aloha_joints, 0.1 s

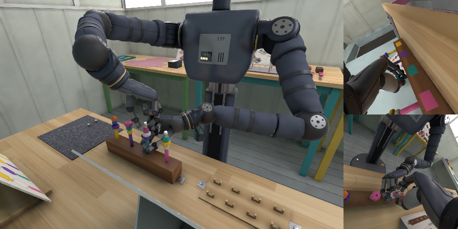R joints 102 24 -109 74 -40 83 74, 518 -78 153, 6 5 -100, -82 57 -2, 20, tips 15 29 124, 24 64 125, 7 65 125, -10 41 64, -22 40 57. L joints 39 26 -75 112 -17 -37 -18, 523 -74 66, 96 -12 -25, 12 99 0, 0, tips 15 -39 123, 24 -54 125, 7 -49 125, -10 -43 56, -22 -42 51. Torso joints 710. Base. Camera 885 204 407, -79 -41 -46, -45 89 -3
[0.681, 0.449, -1.307, 1.947, -0.292, -0.638, -0.319, 0.00, 0.015, -0.039, 0.123, 0.024, -0.054, 0.125, 0.007, -0.049, 0.125, -0.010, -0.043, 0.056, -0.022, -0.042, 0.051, 1.774, 0.423, -1.899, 1.289, -0.690, 1.455, 1.293, 0.21, 0.015, 0.029, 0.124, 0.024, 0.064, 0.125, 0.007, 0.065, 0.125, -0.010, 0.041, 0.064, -0.022, 0.040, 0.057, 0.710, 0.000, 0.000, 0.000]

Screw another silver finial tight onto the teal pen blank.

[0.674, 0.454, -1.313, 1.966, -0.296, -0.649, -0.322, 0.00, 0.019, -0.072, 0.106, 0.017, -0.029, 0.112, 0.005, -0.037, 0.117, -0.010, -0.044, 0.056, -0.021, -0.041, 0.051, 1.762, 0.285, -1.884, 1.176, -0.784, 1.707, 0.963, 0.21, 0.015, 0.029, 0.124, 0.024, 0.064, 0.125, 0.007, 0.065, 0.125, -0.010, 0.041, 0.065, -0.022, 0.040, 0.058, 0.709, 0.000, 0.000, 0.000]
